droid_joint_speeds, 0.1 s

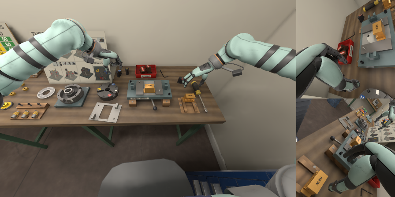R joints 76 84 -65 99 150 -77 -40, 480 -267 142, 0 1 -100, 7 100 1, 63, tips 13 1 105, 20 77 105, 5 77 105. L joints 81 56 -52 93 111 -79 22, 569 110 184, 0 0 -100, -59 81 0, 29, tips 12 -10 104, 12 -68 106, 5 -36 62. Torso joints 217. Base. Camera 155 -9 491, 59 -7 -80, -9 -100 1

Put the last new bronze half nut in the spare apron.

[-0.38, -0.01, 0.01, -0.01, -0.17, 0.27, -0.36, 0.22, 0.000, 0.000, 0.000, 0.000, 0.000, 0.000, 0.000, 0.000, 0.000, 0.00, 0.00, 0.00, 0.00, 0.00, 0.00, 0.00, 0.64, 0.000, 0.000, 0.000, 0.000, 0.000, 0.000, 0.000, 0.000, 0.000, 0.000, 0.000, 0.000, 0.00]
